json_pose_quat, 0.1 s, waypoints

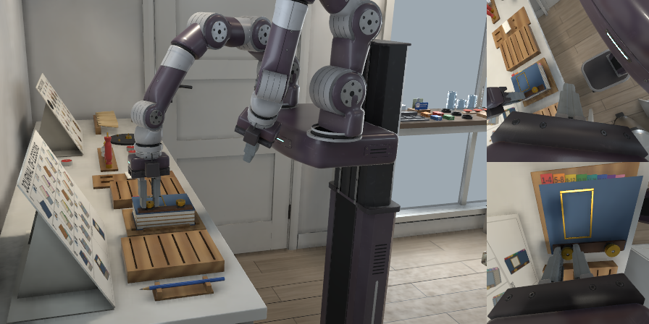R 481 24 943, 1 1 -100, -100 -9 -1, 22. L 242 98 1072, 3 -53 -85, -77 54 -36, 0. Base. Camera 645 1284 1426, -30 -91 -28, -95 30 3
{"right": {"position": [0.481, 0.024, 0.943], "rotation": [0.005, -0.740, 0.673, -0.001], "gripper": 0.022}, "left": {"position": [0.242, 0.098, 1.072], "rotation": [0.104, 0.410, -0.870, 0.253], "gripper": 0.000}, "base": [0.000, 0.000, 0.000]}

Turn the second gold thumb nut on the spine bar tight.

{"right": {"position": [0.481, 0.023, 0.943], "rotation": [0.001, -0.558, 0.830, 0.002], "gripper": 0.008}, "left": {"rotation": [0.103, 0.410, -0.870, 0.253]}}
